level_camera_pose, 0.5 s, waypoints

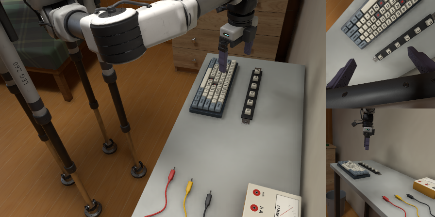R 173 488 701, 0 100 0, 73 0 68, 110. Base. Camera 662, -6 69 72, 100 9 0
R543622425500600500573500568110 B500500500

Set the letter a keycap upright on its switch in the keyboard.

R561626444501600501574499567110
